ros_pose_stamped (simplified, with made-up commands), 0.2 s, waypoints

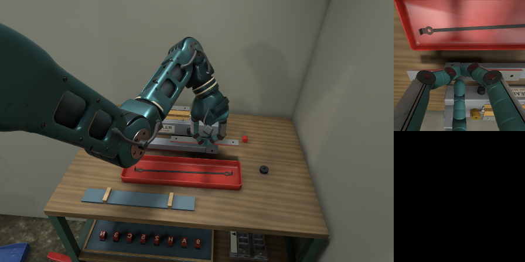R 477 -254 84, 7 -2 -100, 57 82 2, 8, tips 0 -5 152, 7 4 153, -21 12 153. Base. Camera -88 -204 574, 78 -3 -63, 0 -100 4
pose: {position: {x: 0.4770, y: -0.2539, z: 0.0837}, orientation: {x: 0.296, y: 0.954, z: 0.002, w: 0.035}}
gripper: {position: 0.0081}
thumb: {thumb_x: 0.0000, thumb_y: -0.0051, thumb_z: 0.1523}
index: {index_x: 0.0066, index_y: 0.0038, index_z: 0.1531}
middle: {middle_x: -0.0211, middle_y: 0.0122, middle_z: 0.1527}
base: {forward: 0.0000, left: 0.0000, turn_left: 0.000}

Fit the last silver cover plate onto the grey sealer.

pose: {position: {x: 0.5135, y: -0.2179, z: 0.0928}, orientation: {x: 0.296, y: 0.955, z: 0.003, w: 0.037}}
gripper: {position: 0.0000}
thumb: {thumb_x: 0.0000, thumb_y: 0.0109, thumb_z: 0.1424}
index: {index_x: -0.0154, index_y: -0.0092, index_z: 0.1372}
middle: {middle_x: -0.0001, middle_y: 0.0002, middle_z: 0.1407}
base: {forward: -0.0001, left: 0.0000, turn_left: 0.000}
